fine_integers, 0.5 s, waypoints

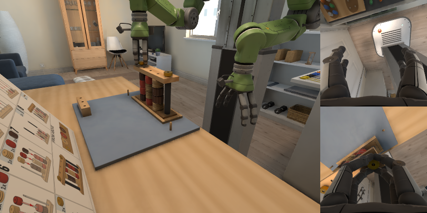R 357 -125 962, 0 0 -100, -52 -85 0, 0, tips 19 -5 144, 18 5 144, -18 6 144, -18 -7 144. L 141 196 808, 0 1 -100, -26 -97 -1, 126, tips 18 74 147, 18 -74 147, -18 -74 147, -18 74 147. Base. Camera 665 528 1095, -47 -77 -43, -85 52 0
35729,-12462,96177,-30237,8495,11,0,1921,-524,14423,1842,498,14391,-1842,572,14425,-1842,-654,14415,14135,19614,80795,-31100,4069,-2,12610,1842,7399,14658,1842,-7406,14654,-1842,-7407,14654,-1842,7405,14655,0,0,0

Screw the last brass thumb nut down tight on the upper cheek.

35761,-12390,96312,-22114,22284,-6,0,1808,-331,14419,1842,149,14301,-1842,10,14297,-1842,-281,14316,14124,19641,80785,-31103,4070,-2,12610,1842,7402,14656,1842,-7410,14652,-1842,-7410,14652,-1842,7410,14652,-2,2,1
